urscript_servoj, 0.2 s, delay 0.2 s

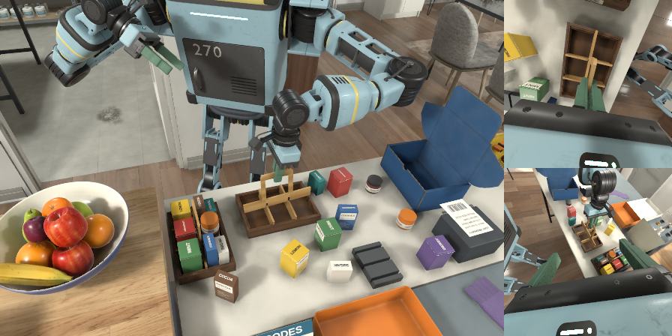R joints 73 35 -35 129 -86 78 -29, 351 -43 394, 8 81 -58, 91 18 38, 110. L joints 86 57 -82 117 -101 84 1, 412 249 149, 5 -7 -100, -85 -52 -1, 4. Torso joints 499. Base. Camera 1069 342 786, -71 -18 -68, -25 97 1
servoj([1.2711, 0.6195, -0.6154, 2.2540, -1.5038, 1.3651, -0.5033]) # right
rq_move(0) # right
servoj([1.5017, 0.9901, -1.4392, 2.0397, -1.7632, 1.4580, 0.0180]) # left
rq_move(245) # left
set_torso([0.499])
set_base([0.000, 0.000, 0.0000])

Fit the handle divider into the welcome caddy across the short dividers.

servoj([1.2704, 0.6198, -0.6150, 2.2530, -1.5031, 1.3650, -0.5048]) # right
servoj([1.4742, 1.0223, -1.4339, 2.0527, -1.7772, 1.3993, 0.0004]) # left
rq_move(255) # left
set_base([0.000, 0.000, 0.0001])
